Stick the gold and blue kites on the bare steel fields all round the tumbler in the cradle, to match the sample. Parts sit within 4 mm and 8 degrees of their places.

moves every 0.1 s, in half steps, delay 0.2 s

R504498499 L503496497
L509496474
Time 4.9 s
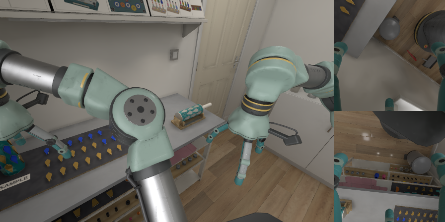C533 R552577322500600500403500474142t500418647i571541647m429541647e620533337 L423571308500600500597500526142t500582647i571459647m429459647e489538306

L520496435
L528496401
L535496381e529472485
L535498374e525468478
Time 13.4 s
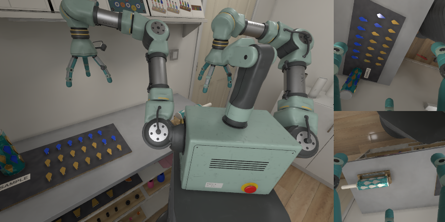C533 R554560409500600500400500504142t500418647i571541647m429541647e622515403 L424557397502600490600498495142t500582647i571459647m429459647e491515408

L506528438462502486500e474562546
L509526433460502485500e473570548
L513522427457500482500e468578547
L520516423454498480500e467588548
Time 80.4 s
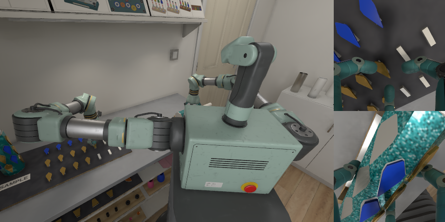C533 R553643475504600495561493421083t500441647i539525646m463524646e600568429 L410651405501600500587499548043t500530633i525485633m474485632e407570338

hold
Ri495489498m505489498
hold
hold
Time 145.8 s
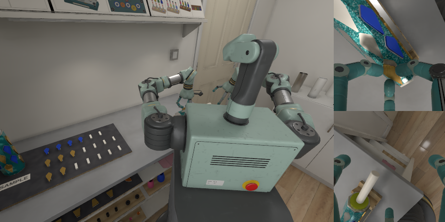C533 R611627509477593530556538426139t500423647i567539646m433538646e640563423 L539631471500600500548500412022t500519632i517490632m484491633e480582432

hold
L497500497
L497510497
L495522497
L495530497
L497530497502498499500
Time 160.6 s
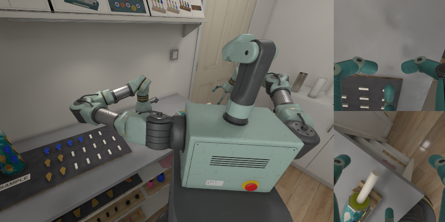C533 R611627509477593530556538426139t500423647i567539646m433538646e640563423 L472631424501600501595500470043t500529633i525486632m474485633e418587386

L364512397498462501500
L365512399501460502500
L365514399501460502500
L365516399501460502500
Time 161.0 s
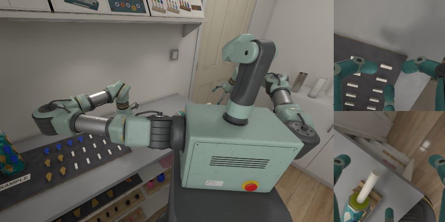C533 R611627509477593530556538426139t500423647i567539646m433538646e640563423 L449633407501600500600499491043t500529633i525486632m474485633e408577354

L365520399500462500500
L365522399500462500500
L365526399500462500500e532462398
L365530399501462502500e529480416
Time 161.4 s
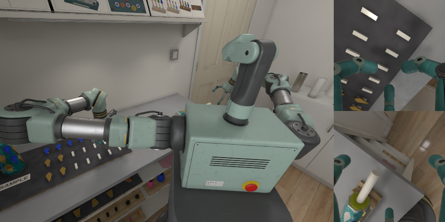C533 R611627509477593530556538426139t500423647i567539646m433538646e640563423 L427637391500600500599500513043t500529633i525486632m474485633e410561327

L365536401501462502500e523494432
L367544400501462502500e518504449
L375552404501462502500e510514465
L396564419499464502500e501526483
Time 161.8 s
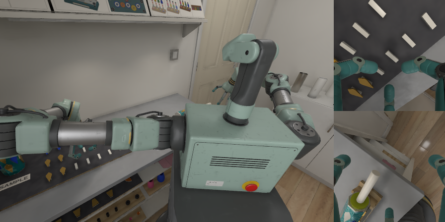C533 R611627509477593530556538426139t500423647i567539646m433538646e640563423 L405642375501600500594499534043t500529633i525486632m474485633e415556312

L421570438499470502500
L453552462498480501500
L478528482
L493508492
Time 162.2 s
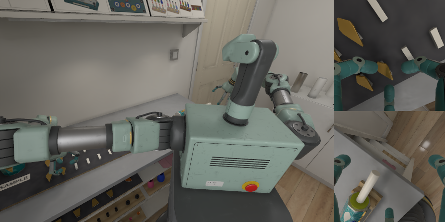C533 R611627509477593530556538426139t500423647i567539646m433538646e640563423 L389653363500600500586500552043t500529633i525486632m474485633e416559307

hold
L501498498501500502500
hold
hold
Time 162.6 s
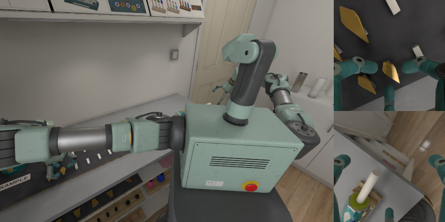C533 R611627509477593530556538426139t500423647i567539646m433538646e640563423 L387655362501600500584500554043t500529633i525486632m474485633e415561308

hold
L501500498500498500500t500494500i496502501m504503500
L501504498
L501506498i496502500m504503500
L502504499502498499500t500497500i495502500m505502500
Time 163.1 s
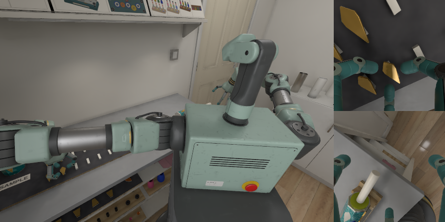C533 R611627509477593530556538426139t500423647i567539646m433538646e640563423 L387656362500600500584500554039t500526633i524487633m476486633e415561308

L502500499t500497500i495502500m505502500
Li495502500m505502500
Lt500497500i495503500m504503500
Lt500497500i495503500m504503500
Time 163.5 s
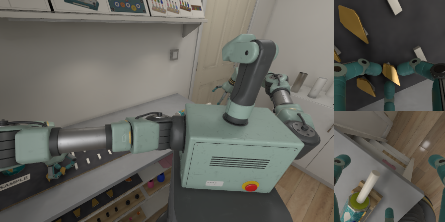C533 R611627509477593530556538426139t500423647i567539646m433538646e640563423 L387657362500600500583500555027t500522633i518489633m481489633e415562308

Lt500496500i500501500m500501500
Lt500496499i500500499
Lt500500499i497502498m503502498
Lt500498498i493504496m506504496
Lt500497497i491506495m509506495
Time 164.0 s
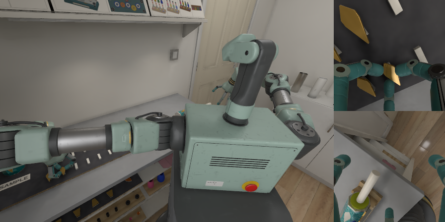C533 R611627509477593530556538426139t500423647i567539646m433538646e640563423 L387656362500600501583499555022t500518633i516490633m483490633e415561308

hold
Li492505495m506505496
Lt500495497
L507484502501502502500t500495497
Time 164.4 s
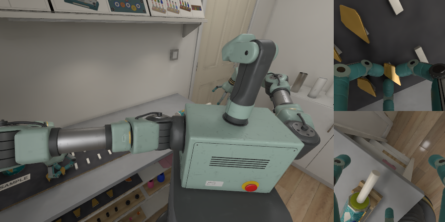C533 R611627509477593530556538426139t500423647i567539646m433538646e640563423 L386657362500600500583499555021t500519633i515491633m486490633e415561308

L512464505501504502500i495505496m503505497
L531442520500512500500
L560424540500520500500e505472503
L592420562500528500500
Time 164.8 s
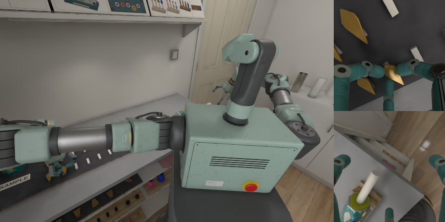C533 R611627509477593530556538426139t500423647i567539646m433538646e640563423 L388654362500600501584500554020t500520633i513490633m487491632e416561307

L614426578500534500500
L627436587500536500500i496506497
L635446593500538500500e477500563
L637454594500536500500e471520582
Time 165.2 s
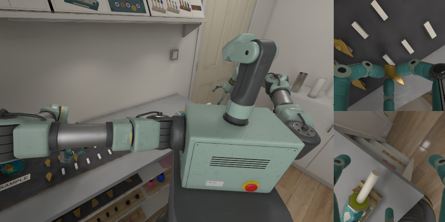C533 R611627509477593530556538426139t500423647i567539646m433538646e640563423 L402642373500600501591500540020t500520633i513491632m486491632e416556308

L640460595500536500500i497506497m502505498
L640466595500536500500
L640468595499538498500
L640472595499538498500
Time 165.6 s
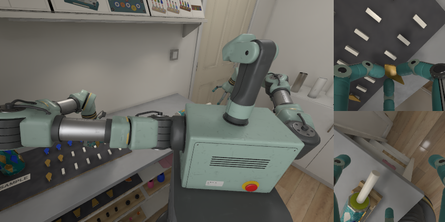C533 R611627509477593530556538426139t500423647i567539646m433538646e640563423 L423635389499600500598501521020t500521633i514491633m487491632e412557319

L642474597499536498500
L642478597502536499500
L642480597502536499500t500493495i497506497m501504498e529628706
L642480597502536499500
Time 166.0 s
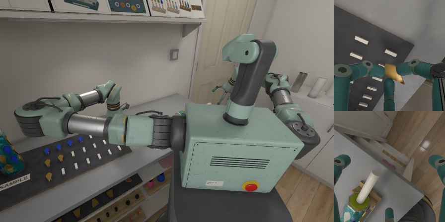C533 R611627509477593530556538426139t500423647i567539646m433538646e640563423 L446631405500600499600500500020t500521633i514491633m486492632e407568342

L645480598500536500500
L647480597500538500500
L647484597500538500500e600512677
L644486596500538500500e610488661
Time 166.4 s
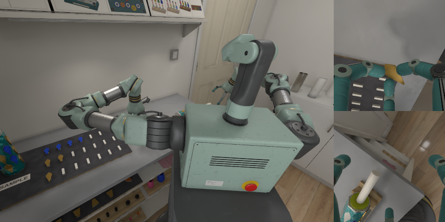C533 R611627509477593530556538426139t500423647i567539646m433538646e640563423 L468628421500600500598500479020t500521633i514492633m486492632e413586375

L642488597501538502500e613478643
L642488597502538501500e621476630
L642490597502536499500e630480617
L642492597502536499500e634484603
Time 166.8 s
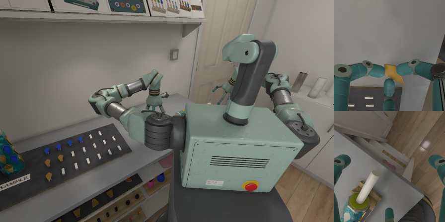C533 R611627509477593530556538426139t500423647i567539646m433538646e640563423 L491626438500600499591500459020t500521633i514492633m486492632e430587403

L642494597502536499500t500492495m501504499
L642496597502538499500
L640498597502538499500
L640500597502538499500
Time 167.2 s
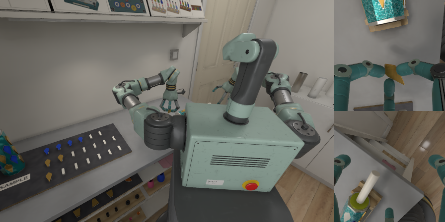C533 R611627509477593530556538426139t500423647i567539646m433538646e640563423 L514625454500600499581500441020t500521633i514491633m486492632e451583421

L640502597502538499500
L637504594502536499500e673486533
L629508588502534499500
L617512581501532498500
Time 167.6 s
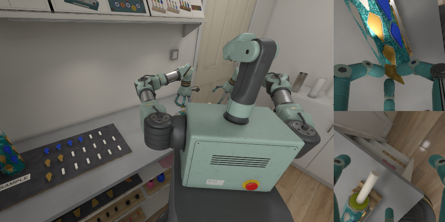C533 R611627509477593530556538426139t500423647i567539646m433538646e640563423 L537626471499600499567500426020t500521633i514491633m486492632e476578431

L599518570501528498500
L583524558503524497500
L558522541504518499500
L532516522
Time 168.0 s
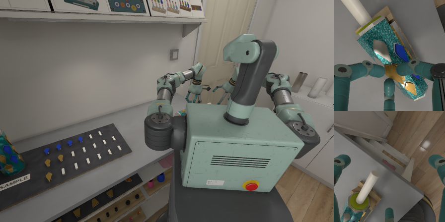C533 R611627509477593530556538426139t500423647i567539646m433538646e640563423 L556628485500600499553499415020t500521633i514491633m486492632e504576434

hold
hold
hold
hold
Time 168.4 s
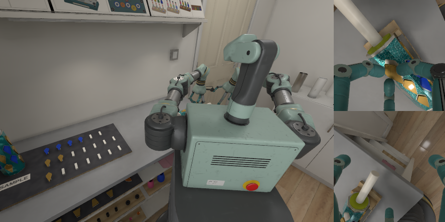C533 R611627509477593530556538426139t500423647i567539646m433538646e640563423 L562631489500600500548500412020t500521633i514491633m486492632e520575432

L495510491
L493522490
L491530490499498498500
L492528494
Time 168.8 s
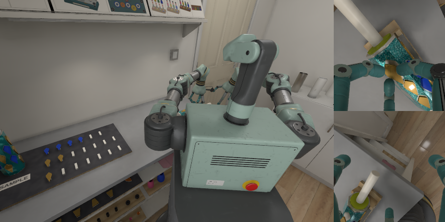C533 R611627509477593530556538426139t500423647i567539646m433538646e640563423 L562632489500600500547500412020t500521633i514491633m486492632e520576432

L496518493
L498510494
hold
L496508495
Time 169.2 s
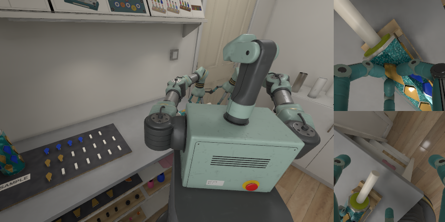C533 R611627509477593530556538426139t500423647i567539646m433538646e640563423 L561635489501600500548500412020t500521632i514491633m486491632e518579432

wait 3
L496506495t500496498i498503498m501503499
L496504495t500499500i499500500m501500500
L496500495t500502500i501499500m499499500
L497494497t500503500i503499500m497499500
